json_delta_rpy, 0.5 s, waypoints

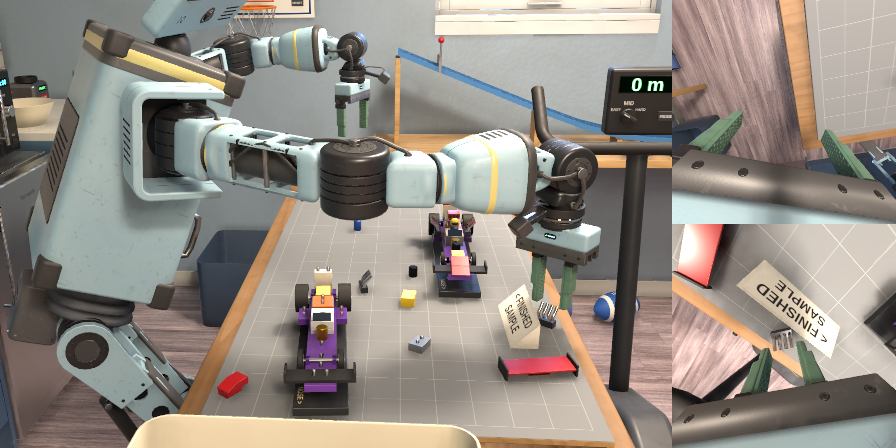R 517 -622 52, 0 0 -100, -38 92 0, 35. L 604 260 142, 0 0 -100, -80 -59 0, 110. Base. Camera -186 -1378 528, 39 86 -34, 91 -41 -1

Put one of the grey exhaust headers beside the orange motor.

{"right": {"position": {"x": -0.1, "y": 0.0, "z": -11.8}, "grip": 0.26}, "left": {"position": {"x": 0.0, "y": 0.1, "z": -0.1}}, "base": {"forward": 0.0, "left": -0.1, "turn_left": 0.0}}
